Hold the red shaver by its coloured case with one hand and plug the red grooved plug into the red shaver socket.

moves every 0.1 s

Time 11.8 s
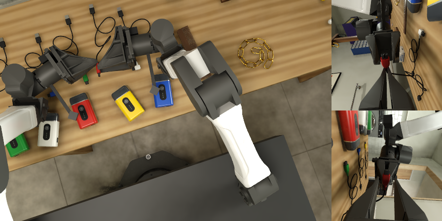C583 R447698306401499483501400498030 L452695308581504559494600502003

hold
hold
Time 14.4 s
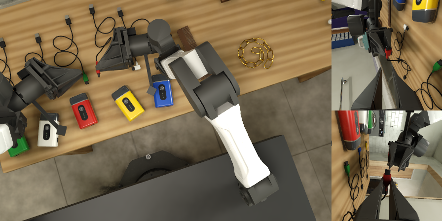C583 R446699307401500484500400498012 L443691298566533567472594482019

L490534466468497536507
L489533463467501537500
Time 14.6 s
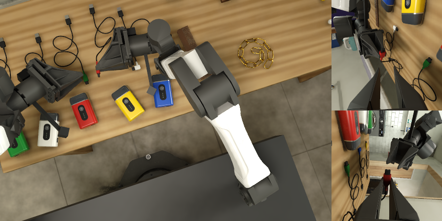C583 R446699307401500484500400498012 L443693296559549565460587472026

L489532458466504538512
L487531454465508538500
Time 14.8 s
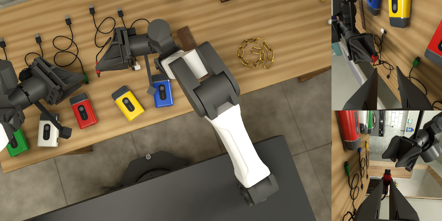C583 R446699307401500484500400498012 L443696294551564558447576462038

L486528451465511538514
L484525449465514538500
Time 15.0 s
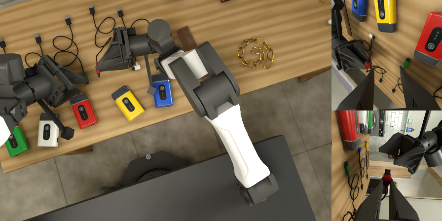C583 R446699307401500484500400498012 L443697291542578547434562456052

L482522447465516538513
L481518448467518537500
